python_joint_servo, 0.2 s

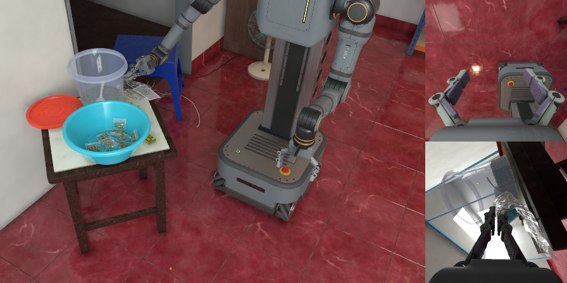R joints -38 47 55 -151 -70 -38, 308 -577 565, 100 5 7, 4 42 -91, 1. L joints 1 0 106 0 -107 0, 422 216 534, 0 0 -100, 0 -100 0, 106. Torso joints 471. Camera 1461 429 1538, -67 -34 -66, -50 86 6
right.servo_j([-0.656, 0.824, 0.963, -2.642, -1.226, -0.660])
right.gripper.move(0.001)
left.servo_j([0.018, 0.001, 1.850, 0.001, -1.869, 0.000])
left.gripper.move(0.106)
torso.move(0.471)

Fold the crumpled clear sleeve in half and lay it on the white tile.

right.servo_j([-0.572, 0.780, 0.865, -2.692, -1.259, -0.473])
right.gripper.move(0.000)
